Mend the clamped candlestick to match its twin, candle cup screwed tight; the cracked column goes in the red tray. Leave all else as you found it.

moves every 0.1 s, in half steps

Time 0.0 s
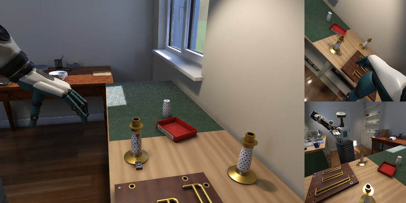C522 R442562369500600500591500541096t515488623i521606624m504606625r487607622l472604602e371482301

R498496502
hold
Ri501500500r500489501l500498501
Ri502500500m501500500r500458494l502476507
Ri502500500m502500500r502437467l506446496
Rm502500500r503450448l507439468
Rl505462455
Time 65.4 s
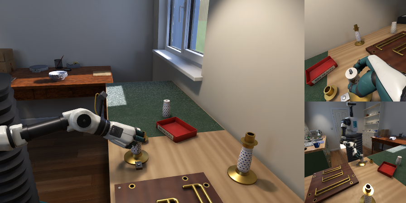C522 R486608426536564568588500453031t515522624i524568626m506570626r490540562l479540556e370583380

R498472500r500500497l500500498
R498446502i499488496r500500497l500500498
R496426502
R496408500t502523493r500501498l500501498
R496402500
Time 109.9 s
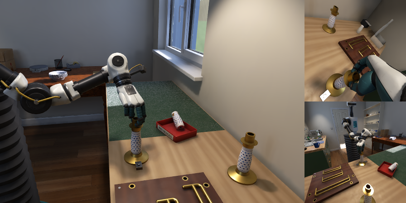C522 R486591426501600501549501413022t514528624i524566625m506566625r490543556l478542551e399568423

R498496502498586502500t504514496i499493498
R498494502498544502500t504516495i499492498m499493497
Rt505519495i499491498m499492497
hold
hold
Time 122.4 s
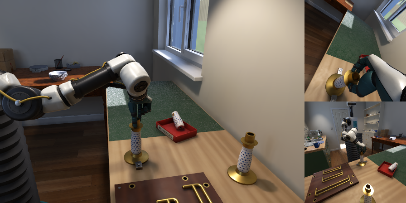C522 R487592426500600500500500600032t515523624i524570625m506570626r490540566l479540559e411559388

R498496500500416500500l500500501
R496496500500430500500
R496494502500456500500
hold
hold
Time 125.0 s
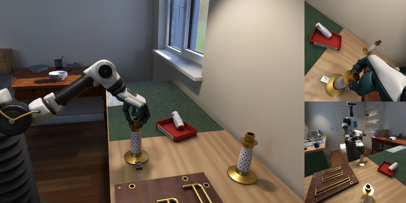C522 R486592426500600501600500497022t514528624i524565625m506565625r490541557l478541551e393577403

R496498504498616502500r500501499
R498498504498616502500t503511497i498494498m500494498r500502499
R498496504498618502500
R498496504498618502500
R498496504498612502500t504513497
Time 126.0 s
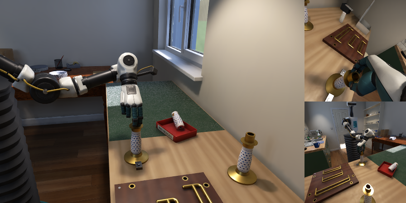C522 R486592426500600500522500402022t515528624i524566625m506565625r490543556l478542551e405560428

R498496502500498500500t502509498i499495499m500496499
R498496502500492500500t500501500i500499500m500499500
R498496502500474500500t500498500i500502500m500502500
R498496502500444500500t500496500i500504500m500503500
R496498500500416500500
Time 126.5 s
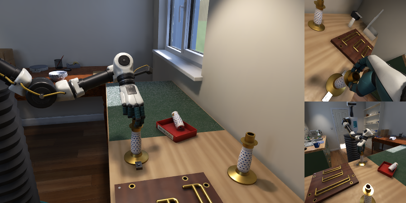C522 R487592427500600500539500408027t515526624i524568625m506568626r490543556l478542551e402564426

R496498500500394500500
R494496498500382500500i499500500
R496494498500376498500i500499500
R496496498500376498500
R498496500500376500500m500501500r500498502l500499502
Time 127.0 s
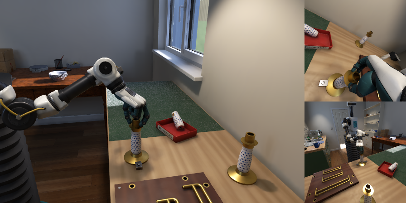C522 R486592426500600500600500491030t515524624i524569625m506569626r490543556l478542551e393576408

R498496500500380500500r500498504l500498504
R498496500500380500500i500501500r500499504l500499503
R498498500502382500500r500499502l501498503
R498496498502384502500r500498504l501498503
R498496498502386502500
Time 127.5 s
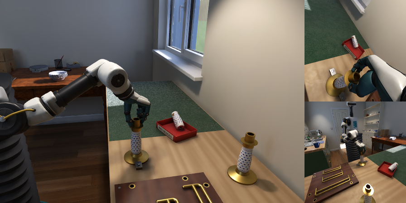C522 R486592426500600499562500579031t515524624i524570625m506570626r490540562l479538556e400570385

R500496500502386500500r500499503
R500496500502388500500r500500502l501500502
R500494500502398500500r500500502
R498494500500410500500
R498496502500418500500r500501502l500501501
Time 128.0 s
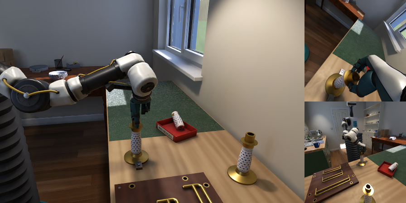C522 R487592426500600500480500598031t515524624i524570625m506570626r490540565l479538559e415555393

R496494502500440500500
R494494502500470500500
R494496498498492500500
hold
hold
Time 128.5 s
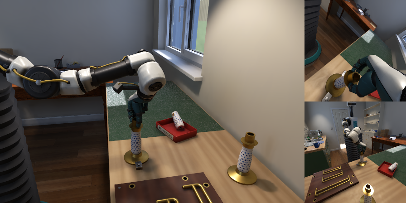C522 R487592426500600500461500592031t515524624i524570625m506570626r490540566l479539559e421547400

Rt500504500i499495500m500494500
R498496502500502500500
R496496502500504500500t500504500i500495500m500494500
R496496500500508500500t500501500i500499500m500498499
R496496500500520498500t501512497i499495498m500494497r500500498l500500499
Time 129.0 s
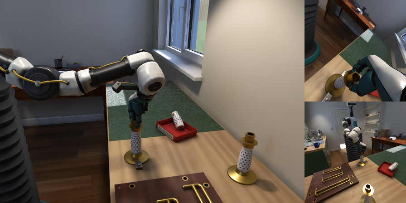C522 R487592426500600500464500593025t515526624i524566626m506566626r490540566l479539559e420547400

R498496498500538498500t503524493i498490497m499489495r500500497l500500497
R496496498500564500500t503531488i498486495m499485493
R496496500500586500500t504529489i498486495r500500497l501501497
R494496502500602500500i498484495m500484494r500500497
R494496502500610500500t504528489r500500497l501501498
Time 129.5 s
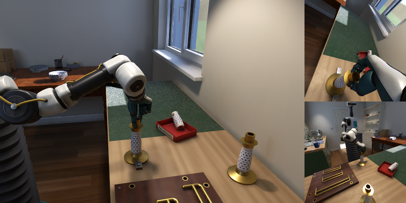C522 R487592426500600500528500596021t514529624i524565625m506565625r490540561l479540555e409561386

R496496502500614500500t504527490m500485494r500500497l500500498
R496496502500618500500t505525491i497486496m499485494l500500498
R496496502500620500500t505523492i497488496m499487494r500501497l500500498
R496496502500620498500t505522493m499487495l500501498
R496496502498620500500t505521493i498488496m500488495
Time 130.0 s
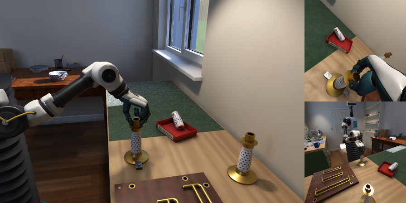C522 R486592426500600501596499529021t514529624i523565625m505565625r490541558l479541552e395574391

R496496502498622500500t504520494i499489497m500489496r499501498l500501499
R498496502498626502500l500501499
R498496504498628502500
R498496504496624502500r500501499
R496496504496608500500m500490496
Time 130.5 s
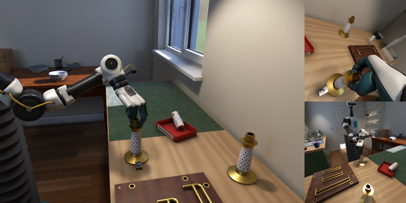C522 R487592426500600501579501439021t514528624i524564625m506564625r490542556l478542551e395573418

R496496504496588500500
R496496502498570502500
R498496502500558502500
R496496502500548502500
R496496502500538500500t505520494
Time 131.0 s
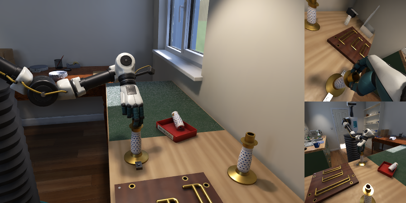C522 R487592426500600500529500404021t513528624i525564625m506565625r490543556l478542551e404563427

R496496502500522500500
R496496502500510500500
Rt508519494i497491497m500490496
hold
Rt509519494
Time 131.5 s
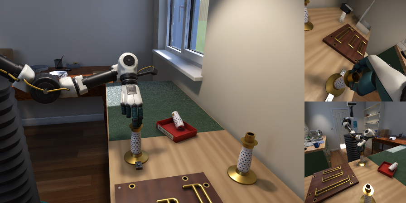C522 R486592426500600500522500402021t514528624i524565625m506565625r490543556l478542551e405560428

R496496502500496500500t503510498i499495499m500495499
R498496502500490500500t497500500i501499500m500500501
R498496502500470500500t496498500i501501500m500502500
R498496502500444500500t497496499i500503499m500504499
R496498500500418500500t499496499i500503499m500504499
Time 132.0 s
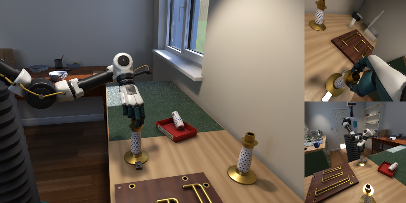C522 R486592427500600500547500412028t512525624i525568625m506569625r490543556l478542551e402564426

R496496500500402500500t500497500i500502500
R496496498500394500500i500502500r500500501
R498496498500392498500t501499500r500497503l500499501
R498496498500412498500t502500500i499500500r500498506l501498505
R496496500500452498500t502500500i499500500r500499504l500498504
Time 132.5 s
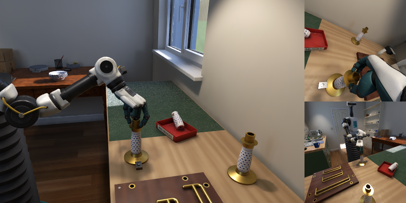C522 R486592426500600500596500473032t513523624i524570625m506570625r490540560l479540554e393576411

Rt502500501r500500503
Rr500500502l501498503
R498496502
Rr500500502
Rr500500502l500500501
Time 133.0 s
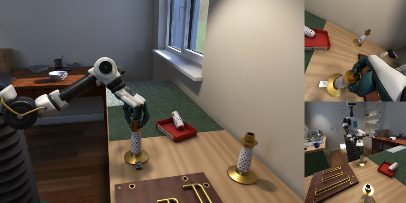C522 R486592427500600500597500475032t515523625i524570625m506570625r490540563l479538557e392576410

R498496498r500500502
Rr500500502l500501501
hold
R498498500l500501501
hold
R498496500
Rt500506500i500496500m500495500
hold
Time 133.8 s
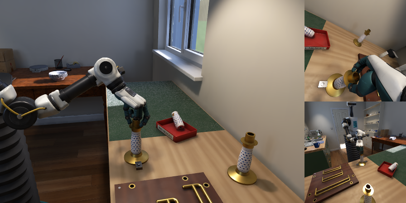C522 R486592426500600500597500475030t515524625i524569625m506569625r490540566l479539559e393576409

Rt500506500i500496500m500495500
Rt500501500i500496501m500495500
Rt501507498i500498500m500497499
Rt502519494i499493497m500492496r500500498l500500498
R496498502500502500500t503529489i498488495m500488494r500500497l501500497
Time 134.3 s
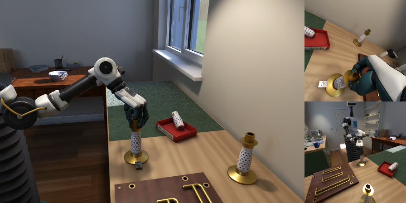C522 R486592426500600500597500475022t515528624i524566625m506565625r490540565l478539558e393576409

R498496502500514500500t503527490i498489496
R498494502500530500500t503528489i498488496m499487494r500500497l501501497
R498494502500538500500t503529489i498487496m499486494r500500497
R498494502500540500500l500500498
R498494500500540500500t507527490r500500497l500500498
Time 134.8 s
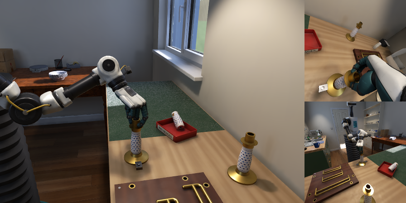C522 R487592427500600500587500451020t510530624i524564625m506566625r490540560l479540554e394574415

R498494500498540500500i498489497m500486495l500501498
R496494500498532500500t510525491i498490497m500487495r500501497l500501498
R496494500500522500500t511524492i498491497
R496496500500516500500t512522493m499487495l500501499
R496496500500514500500i497492498r499501499l500501499
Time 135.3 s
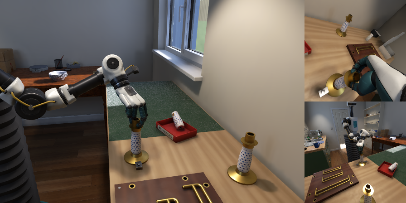C522 R487592427500600500576500435020t510530624i525564625m507566625r490541557l479541552e396572419

R496494500500514500500t513521493i497493498m498488495
R496494500500516500500r500501499
R496496500500498500500t513520493m499488495r500501499
hold
hold
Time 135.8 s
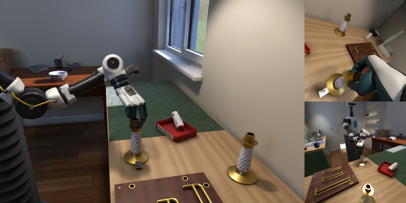C522 R486592427500600500574500433021t513529624i524565625m506566625r490542556l478542551e396572420

R498496500
hold
Rt508515496i498493498m500491497r500501500
Rt503505499i499498499m500497499r500501500
Rt500499500i500501500m500501500r500499500
Rt500497500i500503500m500503500r500499500
Rt500496500i500505500m500505500
Rt502483500i500517500m500516500r500499504l500500503
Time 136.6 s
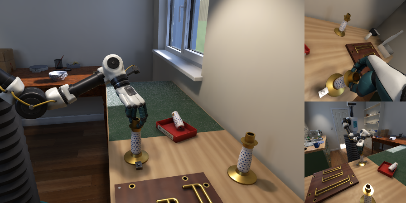C522 R486592426500600500574500432031t513524624i524570625m506571625r490542556l478542551e396571420

Ri500514500m500513500l500499503
Rt502489500r500499507l501498506
Rt501497500i499502500
Rr500500504l500500503
R498494502r500500502l500500502
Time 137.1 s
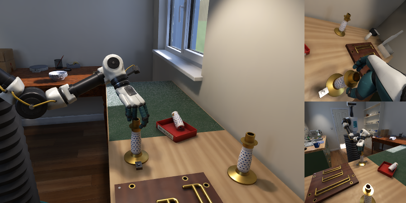C522 R487592427500600500574500432056t515511624i524582625m506582625r490541564l478540558e396571420

R498488502r500500502
R498478500
R500464496498498498500l500499501
R506456492496494494500
R524462480494486486500
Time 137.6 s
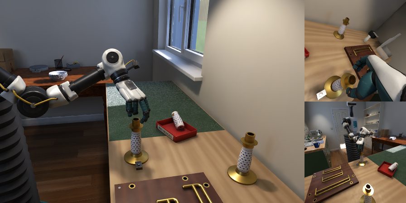C522 R488585426503600499575497434056t515511624i524582625m506582625r490540566l478539559e398570420

R542478464490478478500
R564500444486468468500
R575514431486460462500
R575522429488460460500
R571532431490462462500t499506500
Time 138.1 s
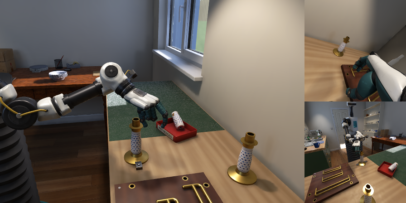C522 R505587411531595493586469459057t515510624i524582625m506582625r490540566l478539560e397574404

R552518452494472470500t500502500
R532510470496480478500
R512502490
R502498498500496494500
hold
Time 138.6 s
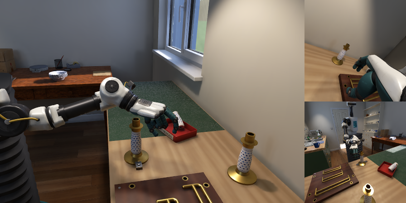C522 R512589405543590495586457471056t515511624i524582625m506582625r490540566l478539560e395575394

hold
B501500501
B505501509
B512503523
B521505540
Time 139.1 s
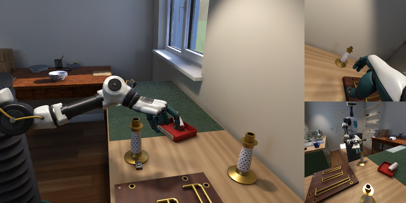C522 R515589414544590497587457474056t515511624i524582625m506582625r490540566l478539560e398575397

B529507555
B535508565
B538509571
B538510571
B535509566
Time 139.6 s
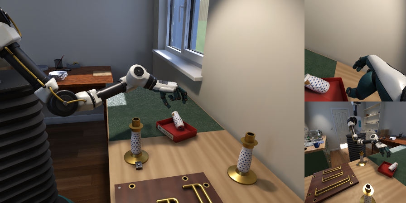C522 R530590476543590507590458496056t515511624i524582625m506582625r490540566l478539560e418575428

B530508557
B523506545
B514504528
B506501512
hold
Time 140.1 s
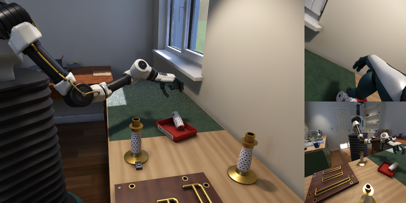C522 R530589506542590512590457506056t515511624i524582625m506582625r490540566l478539560e426575448

hold
hold
hold
hold
R498496502
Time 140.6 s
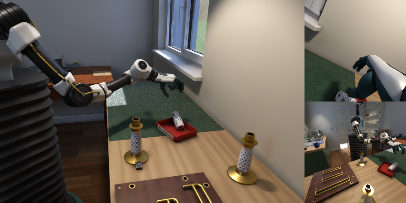C522 R530590505542590512590457506056t515511624i524582625m506582625r490540566l478539560e426575449

hold
hold
R496504494
R496518490
R496538480
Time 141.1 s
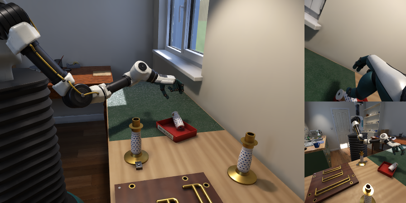C522 R530592504542590512590457506056t515511624i524582625m506582625r490540566l478539560e426575448

R498554470
R498570462
R498576462502500500500
R502576466
R506570476
